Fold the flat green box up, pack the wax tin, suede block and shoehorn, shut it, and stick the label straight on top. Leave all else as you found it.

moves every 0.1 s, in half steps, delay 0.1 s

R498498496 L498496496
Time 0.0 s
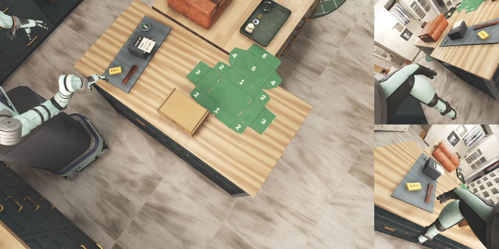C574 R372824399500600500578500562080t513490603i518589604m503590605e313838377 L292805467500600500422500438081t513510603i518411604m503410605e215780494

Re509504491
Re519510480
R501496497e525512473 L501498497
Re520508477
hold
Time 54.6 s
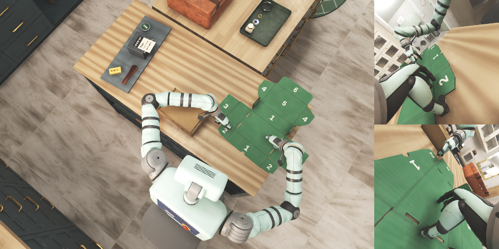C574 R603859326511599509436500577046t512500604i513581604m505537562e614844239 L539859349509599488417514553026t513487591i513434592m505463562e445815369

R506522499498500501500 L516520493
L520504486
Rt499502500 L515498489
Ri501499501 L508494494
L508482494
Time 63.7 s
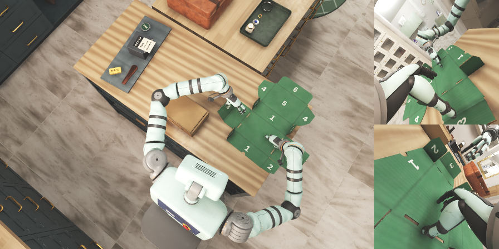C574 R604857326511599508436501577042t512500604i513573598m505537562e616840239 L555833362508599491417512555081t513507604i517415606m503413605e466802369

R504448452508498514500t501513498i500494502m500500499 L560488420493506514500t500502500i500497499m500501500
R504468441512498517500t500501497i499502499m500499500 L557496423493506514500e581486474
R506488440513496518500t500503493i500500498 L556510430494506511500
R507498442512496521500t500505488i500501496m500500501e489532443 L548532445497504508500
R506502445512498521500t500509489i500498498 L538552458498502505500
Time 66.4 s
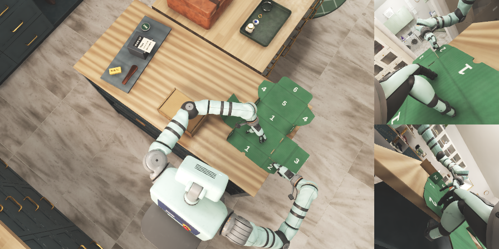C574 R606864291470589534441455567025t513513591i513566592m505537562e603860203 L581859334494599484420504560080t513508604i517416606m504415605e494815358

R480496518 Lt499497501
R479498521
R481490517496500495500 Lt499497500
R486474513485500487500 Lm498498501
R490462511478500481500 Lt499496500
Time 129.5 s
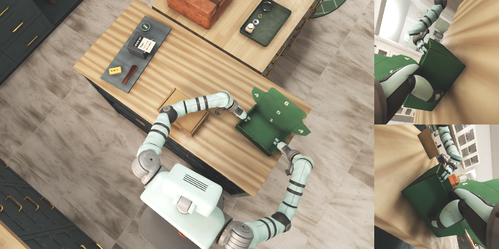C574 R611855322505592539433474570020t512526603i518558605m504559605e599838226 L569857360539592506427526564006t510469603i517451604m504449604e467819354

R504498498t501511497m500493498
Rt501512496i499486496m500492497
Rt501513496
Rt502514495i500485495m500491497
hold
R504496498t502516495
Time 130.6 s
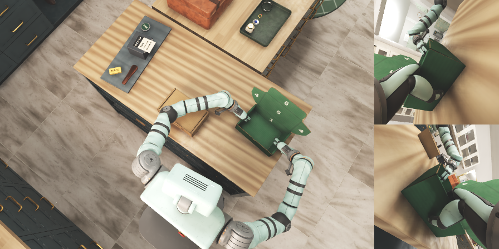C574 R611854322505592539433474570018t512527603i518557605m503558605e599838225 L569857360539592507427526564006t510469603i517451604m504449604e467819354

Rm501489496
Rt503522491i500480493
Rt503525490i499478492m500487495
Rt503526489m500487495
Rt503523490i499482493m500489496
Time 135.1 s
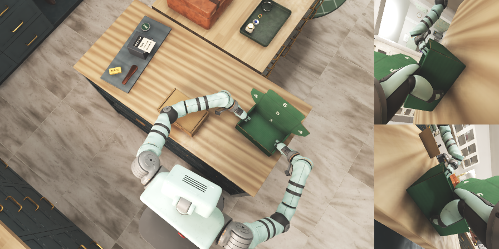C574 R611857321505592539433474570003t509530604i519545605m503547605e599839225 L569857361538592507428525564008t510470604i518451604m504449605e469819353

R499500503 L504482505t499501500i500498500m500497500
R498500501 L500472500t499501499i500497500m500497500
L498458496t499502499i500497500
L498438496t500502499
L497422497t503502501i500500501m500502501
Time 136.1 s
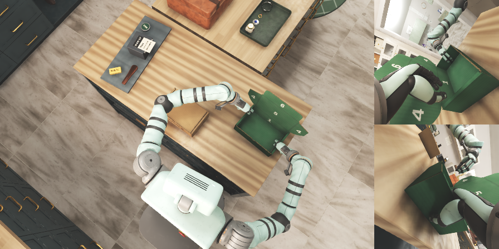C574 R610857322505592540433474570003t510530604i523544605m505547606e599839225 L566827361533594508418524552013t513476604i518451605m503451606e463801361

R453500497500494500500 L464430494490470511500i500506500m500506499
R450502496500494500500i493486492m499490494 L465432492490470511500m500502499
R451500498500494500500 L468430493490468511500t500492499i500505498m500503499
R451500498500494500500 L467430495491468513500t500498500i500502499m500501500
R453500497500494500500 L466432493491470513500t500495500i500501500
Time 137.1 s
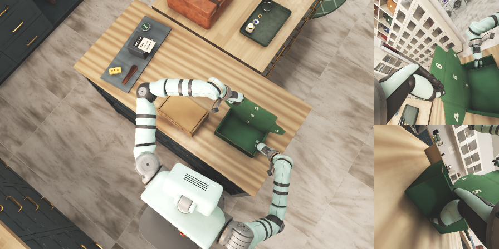C574 R583857321500592540426473562003t509530604i520544604m502548606e593845223 L546787357506600503401507489000t513468605i518458605m503458605e449763360

R453500497499494498500 L469436494492470512500i500502500m500501500
R462498498502496499500 L481460498496482506500t501488495i499508496m501504498
R471498498502496499500 Lt502479490i498515493m501507496
R482500499 Lt502487495i499508497m500504498
L499498498t501495498i500502499m500501500
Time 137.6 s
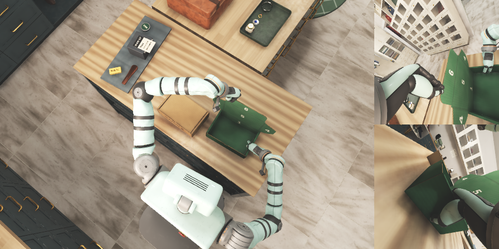C574 R574857321499592539424474560003t509530604i520544604m502548605e591847224 L542779357501600500403501475000t512464604i518460605m504460604e448756357

Lt501499499i500500499m500500501
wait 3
L497498499m500500499
hold
L497498497
Li500499500
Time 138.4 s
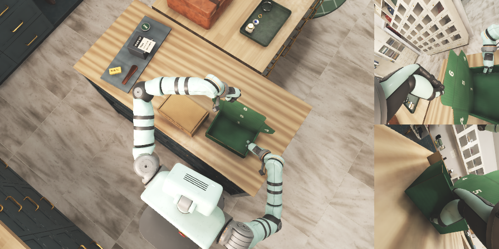C574 R574857321499592539424474559003t509530604i520544604m502548605e591847224 L542779357501600500403501475000t512467604i518460605m504459604e448756357

hold
hold
R501490502502492499500t503513495i497492496m501494497 Lt500497499
R502482504502486499500t499500500i500499500m500499500
R503480501500490500500t500499500i501501500m500501500
R499472498t501499500i501501500m500502500
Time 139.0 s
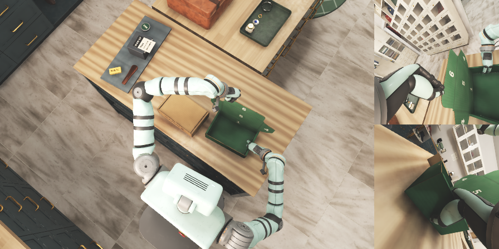C574 R574855322497592540420474554006t508528604i520545605m502548606e593844226 L542779357501600500403501475000t512467604i518460605m504459604e448756357

R499448498t501499500i500502500m500502500e515482513
R497424499t500499500i500503500m500503500
R487420506498506496500t502493500i500511500m500509499
R473430517496512491500t504487499i499518499m500515498
R456456529493518485500t505482499i499522499m501519498
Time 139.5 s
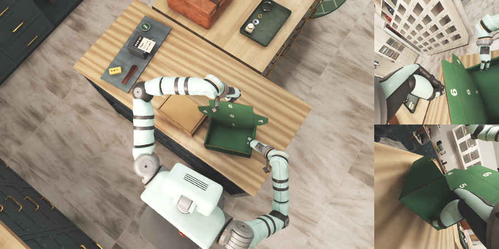C574 R573841322499592539421475556015t509523605i521550605m502553606e599838230 L542779356501600500403501475000t512467604i518460605m504459604e448755357

R442482537491524484500t502484500i498518500m501516500e491482566
R436500542490526483500t501491500i498510501m501509501e477490574
R434512543492524482500e468492574
R440534538494518487500 Li501498500
R450554530497510493500 L501498497
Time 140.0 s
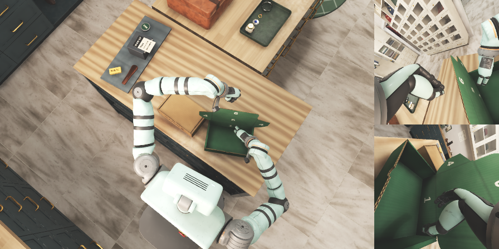C574 R557838334522593528433494574055t513505604i518574605m503574605e594832251 L541779357501600500403501475000t512467604i518460605m504459604e448755357

R459568521499504498500 L514500498500498500500
R468572517 L528502498500496500500
R478560510 L535502499500494500500
R485546505500500500500 L535504499500494500500
R492534502 L531504501502494499500
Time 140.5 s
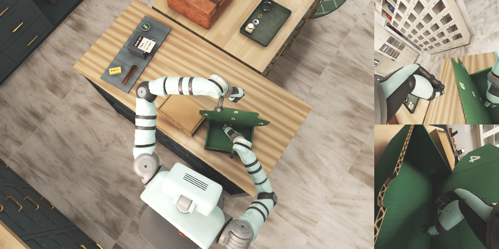C574 R548856340525593526436496577055t513505604i518573605m503573605e585840251 L548780357501600499404500472000t512467604i519460605m504459604e455755357

R497524499 L529502500502494499500
R501514497 L517500499
R504514498t502502501 Li500499500
hold
Rt504501501 L501498502
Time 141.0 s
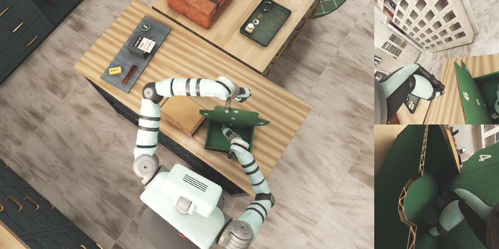C574 R547859340525593526436496577056t510505604i516573605m503573605e584841251 L552781357501600500405501469000t512467604i519460605m504459604e459756357

Rt504502501
Ri503500500
Rt505502501 L503498501
Rt505502501
Rt506502501 L503498501
Rt506503501i502499501
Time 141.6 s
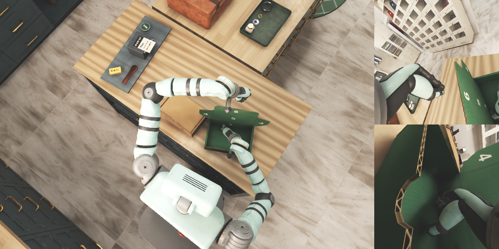C574 R547859340526593525436497577056t511505605i518573605m503573605e584841251 L553781358501600500405501469000t512467604i518460605m504459604e459756357

hold
Rt506503500i502499501
R503498492t503504500i501494500m500494500
R502470481501498502500t502509500i500489500m500489500
R504436476502492504500t500510500m500495500e523482498
R512414473503480507500t499504500i499496500m500495500e536466501 L498494495
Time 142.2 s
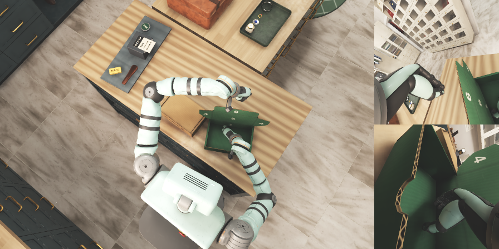C574 R548855338524593526435496576043t513510605i518566606m503566606e585840251 L553781358501600500405501469000t512467604i518460605m504459604e459756357

R521410475504472509500t500503500i500498500m500497500e545458497
R530420475502470510500t500502499i500497499m500498499e544458491
R540440477503468512500t501510498i500493499m500496499
R548462480503468512500t500501500i500499500m500499500
R555480481503468512500i500502500
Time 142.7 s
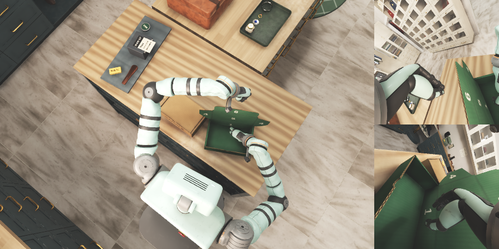C574 R555835332508594534418487555029t513519604i518559605m504562605e596831248 L553781358501600500405501469000t512467604i518460605m504459604e459755357

R560492482503468512500
R562496481505470511500i500502500m500501500
R561498479504470509500e509496487
R550512484502474508500t500503500i500499500m500499500
R533534490501480506500t500507499i500496500m500497500
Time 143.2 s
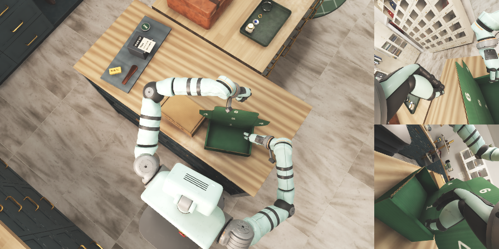C574 R571834327488592536407476528033t513516605i518562605m504563605e602828241 L553781358501600500405501469000t512467604i519460605m504459604e459755357

R515548493502488504500t500503500i500499500m500499500
R499556498t500499500m500499500
R493544499i500501500
R495518498t500498500
hold
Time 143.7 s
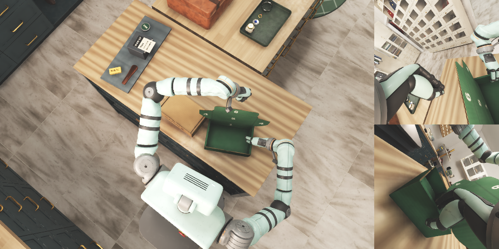C574 R574847326482592536406473521030t513518604i518561605m504561605e599834239 L553781358501600500405501469000t512467604i519460605m504459604e459755357

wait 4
R498496496
hold
hold
hold
R497514497t500504500i500496500m500496500
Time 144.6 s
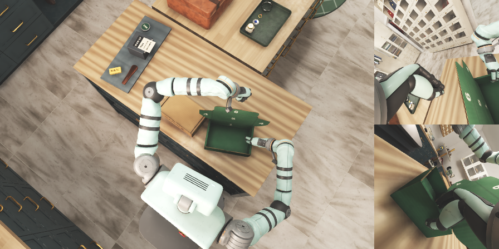C574 R574847326483592536406474521030t513518604i518561605m504561605e599834239 L553781358501600500405501469000t512467604i519460605m504459604e459755357

R496528495499500498500t500506499i500497500m500498500
R497530497t500502500i500499500
R499526498t500504500i500496500m500495500
R499518498 Lt501496499
R499512498t500504500i500496500m500495500
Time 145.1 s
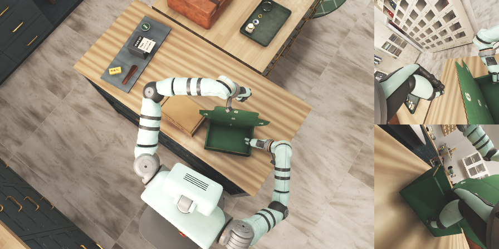C574 R574854326483592536406474521023t513522604i518558605m504557605e597837238 L553781358501600500405501469000t512467604i519460605m504459604e459755357

R499506498t500502500m500499500
Rt501509498i500494499m500497499
Rt500501500i500499500m500499500 Li499501499
Rt500503500i500496500m500495500
Rt499496501
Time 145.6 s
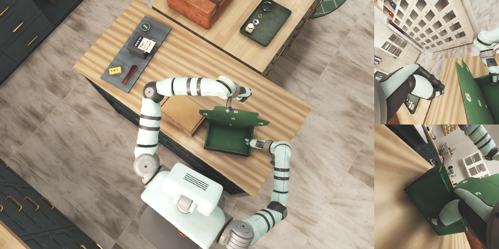C574 R574856326483592536406474521011t513528604i518551605m504552605e596838238 L553781358501600500405501469000t512466604i518460605m504459604e459755357

Ri500496500m500497500
Ri500496500m500501499
Ri500496500m500502500 Lt501497499
Ri500496500 Li501499500
Ri500496500 Lt500497499
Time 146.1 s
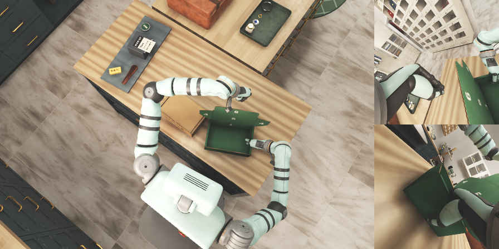C574 R574856326483592536406474521011t513525605i518547605m504551605e596837238 L553781358501600500405501469000t512467604i518460605m504459604e459755357

Rt501511497i500494498m500497499
Rt502522492i499489494m500493497
Rt503528488i499485491m500491496
R498496496500504500500t503524490
R498496492500510500500i499483491
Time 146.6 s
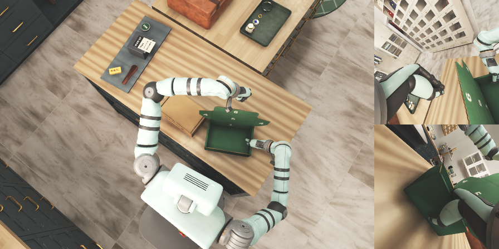C574 R574856326483592536406475522004t512529603i517545605m503548604e596838238 L553781358501600500405501469000t511467604i519460605m504459604e459755357

R501496488500518500500m501493497
R502496486500524500500
R500496487500526500500i498483492
R500498487501528502500
R498498486501528502500e484522470
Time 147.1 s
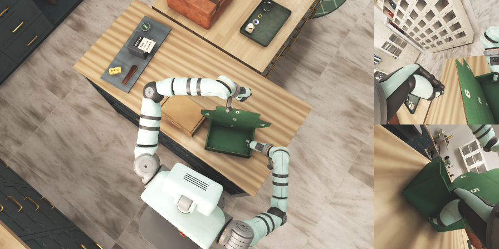C574 R574856323491592538412475541004t511529604i519544604m504549605e595842229 L553781358501600500405501469000t511467604i519460605m504459604e459755357

R496496486500528500500e484522474
R495496489500526500500t507524490i498486493m500491496
R494498492500520500500
R496498495500514500500
hold
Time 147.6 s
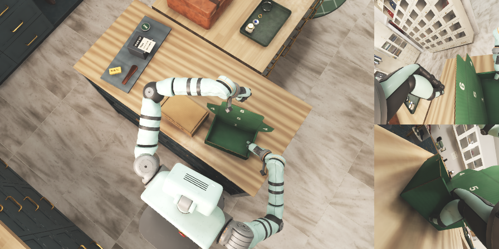C574 R574856320499592539423474559004t511529604i518544605m504549605e592846223 L553781358501600500405501469000t511467604i519460605m504459604e459756357

R499496498
hold
hold
R497498499500508500500 L502496499500504500500
R497498499500516500500 L506496499500506500500
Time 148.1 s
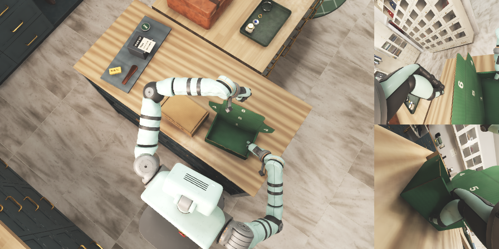C574 R574856320500592539425474561004t511529604i518544605m504548605e592846223 L553781358501600500405501469000t511467604i519460605m504459604e459756357

R497496499502518499500 L506498499500506500500
R497496497502516499500t508524489m500491495 L506498499500506500500
R498496496500514500500 L508496498500506500500
R499496498500512500500 L506496499500506500500
R500498500500508500500 L504498500
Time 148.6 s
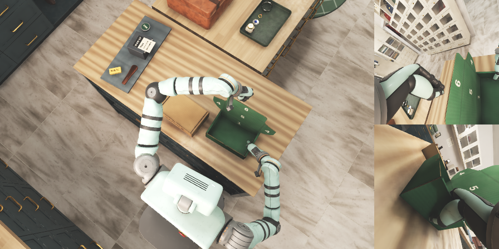C574 R574856320507592539436475572004t512529604i518544605m504548604e589849221 L556781358500600499403500475000t511466604i519460605m504459604e462757357

R497498499
Rt505523490i498483491
L497496497
hold
R499496498
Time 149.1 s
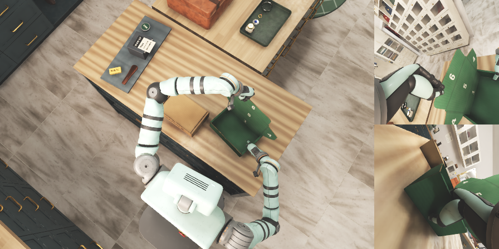C574 R574856320508592538437475574004t514529604i519545605m504548604e589849221 L556781358500600499403500476000t511466604i519460605m504459604e462757357

L497498497
L494496496
Lt501497499
hold
L499498498
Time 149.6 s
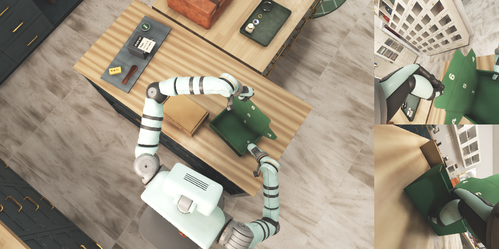C574 R574856320508592538437475574004t514529604i519545605m504548604e589849221 L556781358500600499403500476000t512466604i519459605m504459604e462757357

hold
Rt502513495i498490496m500496498
Rt500501500i500499500m500499500
Rt500499500i500501500m500501500
Rt500499500i500501500m500502500
Rt500499499i500502499m500502499
Rt500498500i500502500m500503500
Rt500493500i500511500m500507501
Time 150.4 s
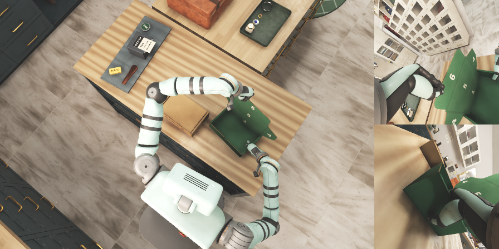C574 R574856320508592538437474574010t514526604i520548605m505550604e589849221 L556781358500600499403500476000t512466604i519459605m504459604e462757357

Ri499511500m499507501
Rt499496501i498508500 Li499501499
Ri498502500
R497490499t499497500i499504500m500504500 L500496500500504500500
R497476499t500493500i500508500m500508500 L507496501500508500500
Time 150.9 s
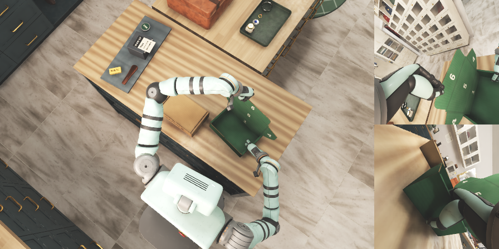C574 R574855320508592538437474574025t513520605i518558605m504558605e589849221 L556781358500600499403500477000t512467604i518460605m504459604e462757357

R499454498t500493500i500507500 L512498501499512498500i500499500
R500430500 L514498502501512497500
R495418504499502498500m500502500e534462535 L514498502502512499500
R488420512496506495500t500493500i500506500m500507500e529460548 L512498503502514499500
R474436525492512493500t500492500i500508500m500508500 L512496503501514497500i501499500
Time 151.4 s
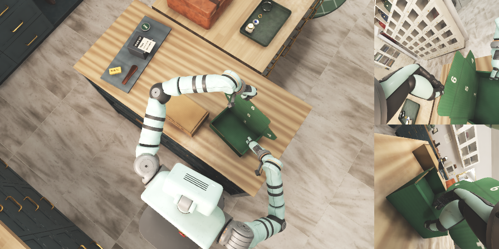C574 R574839321509592538438476575039t513513605i518566605m504566605e597840229 L560781359501600500401501488000t511467604i518460605m504459604e466760357

R458468543488522488500 L512496503501512497500
R449494556484526485500 L508498503502510499500
R447508562484528485500e468478598 Lt500497499
R447522557489524485500e454494583
R454546548493514490500 L498496496
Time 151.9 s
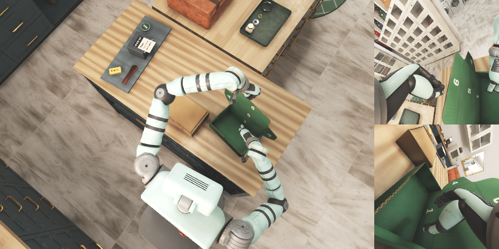C574 R564835333525594523452492588054t513506605i518573605m504573605e595832249 L563781360502600500400502496000t511467604i519460605m504459604e469761356

R464566536496508495500
R470574527 Li500498500
R477572522
R482562515
R488548508
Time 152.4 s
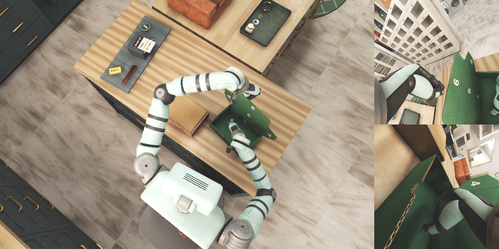C574 R555852343532593517459498591054t513506605i518573605m504573605e584837256 L563781360502600501400502496000t511467604i518460605m504459604e469761356

R496536502
R499522498
hold
hold
Rt504500500
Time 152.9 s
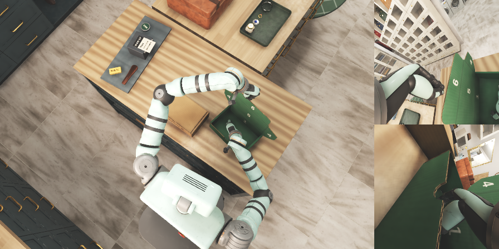C574 R553859344532593517459497591055t510506604i516573605m504573605e582840255 L562780360502600501400502496000t511467604i518460605m504459604e469761356

Rt505500500
hold
Rt506501500i503501500
Rt506501501i503501501 L503498501
L503498503
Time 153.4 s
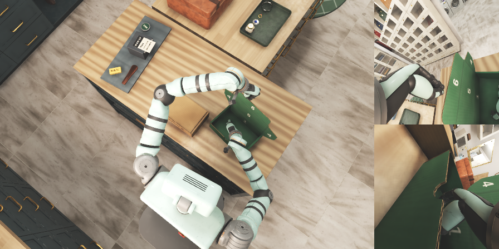C574 R553859345532593518459497591055t510505604i516573605m504573605e582840255 L562781360502600501400502496000t511467604i518460605m504459604e470761356

R504516498t507501501i504501501
hold
hold
Rt507501501i504501500 L497514499
L496530500
L498528501
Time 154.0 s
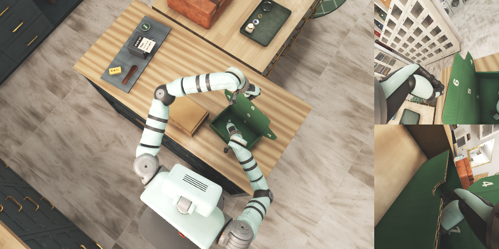C574 R553859345532593518459497591055t511506605i518573605m504573605e582840255 L562783360502600501400502496000t511466604i518460605m504459604e469763357

Rt508501500 L500518500498498501500
hold
L500502500500500500500
hold
hold
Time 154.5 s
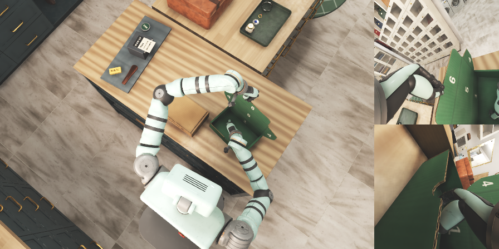C574 R553859345532593518459497591055t512506604i518573605m504573605e582840255 L562786360502600500400502496000t511467604i518460605m504460604e468764358

Rt508501500 L493506494502500499500e488496503
L485510487505500496500
Rt509501500 L483514486505500496500
Rt509501501 L483520488503502497500
L483524486503500497500
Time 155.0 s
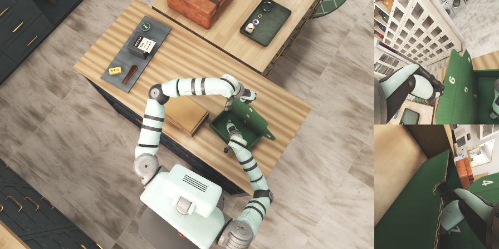C574 R553859344532593518459497591055t512506604i518574605m504573605e582840255 L559787356506600504400507496000t511467604i518462604m504461603e463764359

Ri503499500 L481526487503500497500t501497499
L489526494502500499500i501496501
Rt510500500 L499522503501500502500t502484493i500504497m500502499
Lt504472485i499512492m500506497
Rt511499500i502498501 Lt506466480i497517488m501509496
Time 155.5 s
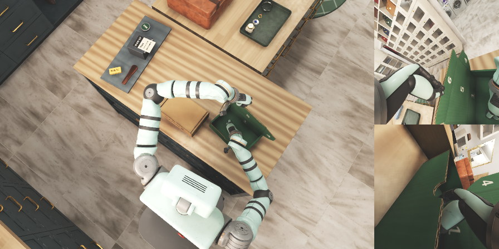C574 R553859344532593518459497591054t511506605i518574605m504573605e582840255 L556788354509599506400509496000t511467604i518464603m504462602e459764360

L501516506t506467481i497517488
L490520498502500499500i498517489
Rt511500500 L482526489505500496500i498516490
Rt512500500i501498500 L478534486506500493500
L478540486506500493500t507470482i497517489
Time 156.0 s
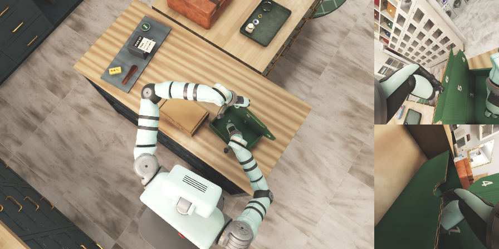C574 R553859344532593518459496591055t511506604i518574605m504573605e582840255 L553790351511599509401512497000t510463603i517465603m503463601e456765360

L481542487506500493500
Rt512500500 L482544490507500490500
L488548492507500490500i498515490m501506497
Rt513500500 L493550494508500490500
Ri500498501 L500550500515500484500t507470482
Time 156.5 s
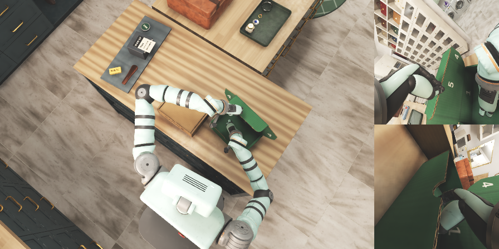C574 R553859345532593518458496591055t512505604i518573605m504573605e582840255 L549803348521596518402522498000t511463603i517465603m504462602e447772362

Rt513501500 L504548505520500477500i498516490
Ri500499501 L510548507523500474500m500508497
L514546511523500474500
L518540516521500475500t505476487i499512493m500505498
L521534517520500477500t503483492i500507497m499502500
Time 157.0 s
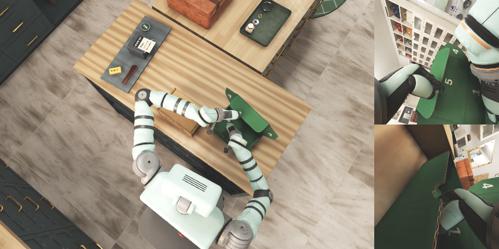C574 R553859345532593518458497591055t513505604i518573606m504573605e582840255 L552813351540585535409542504000t511463603i517464603m504462602e444785363

Rt511502500 L520528515518500481500t501491496i501501499m499499501
L517520514515500484500t501500499i503497501m499497502
L510512508509500491500t502502500i505496502m500498502
hold
Ri501500499 Lt500500499m499498501
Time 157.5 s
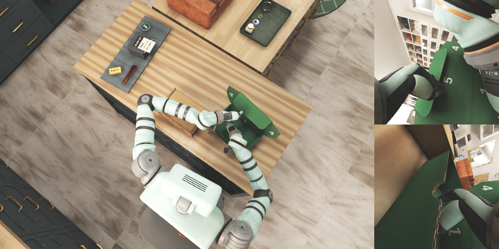C574 R553859345532593518458497591055t514505604i518573606m504573605e582840255 L555819354551573545415552510000t510464603i519462604m503459605e444800362

Rt510503501
L503500503
hold
L493498503491494500500t500501501i500498501
Rt510503500 L476498509481484502500t499506501i500493501m500495501e483488501
